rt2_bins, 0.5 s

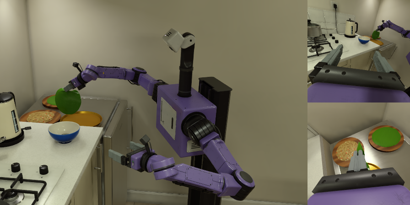R 543 -523 186, 60 -54 -59, -67 -74 1, 2. L 448 344 246, 45 -89 -7, -89 -45 -5, 94. Base. Camera 759 1508 928, -32 -87 -38, -94 33 3

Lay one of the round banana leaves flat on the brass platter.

0 124 211 126 131 132 141 240 128 128 128 128 128 128 0 128 128 128
